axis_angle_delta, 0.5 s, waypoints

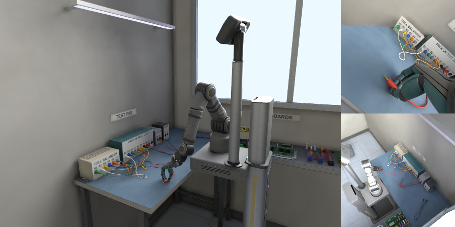R 258 294 11, -1 10 -99, 100 -5 -1, 7, tips 13 30 104, 17 51 105, 3 47 104. Base. Camera -326 1210 625, 50 -84 -22, -86 -51 -2

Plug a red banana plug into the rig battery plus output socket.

position: -0.3 2.1 5.6; rotation: 0.42 0.73 -0.54 0.8; gripper: 0.0; thumb: 0.1 1.3 -0.4; index: 0.0 -0.7 -0.2; middle: 0.1 -0.5 -0.1
